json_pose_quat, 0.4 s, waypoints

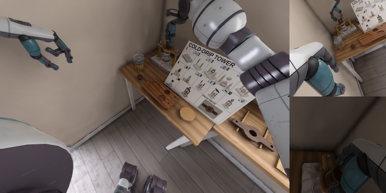R 952 112 202, -1 0 -100, 90 44 -1, 67, tips 21 14 153, 30 101 155, 6 101 155. L 420 479 293, 0 0 -100, -94 35 0, 22, tips 21 -29 154, 22 -87 155, 9 -55 93. Base. Camera 220 25 555, 52 19 -83, 35 -94 0
{"right": {"position": [0.952, 0.112, 0.202], "rotation": [0.007, -0.528, -0.849, 0.003], "gripper": 0.067, "thumb": [0.021, 0.014, 0.153], "index": [0.030, 0.101, 0.155], "middle": [0.006, 0.101, 0.155]}, "left": {"position": [0.420, 0.479, 0.293], "rotation": [0.001, -0.571, 0.821, 0.000], "gripper": 0.022, "thumb": [0.021, -0.029, 0.154], "index": [0.022, -0.087, 0.155], "middle": [0.009, -0.055, 0.093]}, "base": [0.000, 0.000, 0.000]}

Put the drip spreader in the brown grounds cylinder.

{"right": {"position": [0.951, 0.112, 0.208], "gripper": 0.069, "thumb": [0.022, 0.013, 0.153], "index": [0.030, 0.102, 0.155], "middle": [0.006, 0.102, 0.155]}, "left": {"position": [0.419, 0.479, 0.293], "gripper": 0.021, "thumb": [0.022, -0.029, 0.154], "index": [0.023, -0.086, 0.155]}}
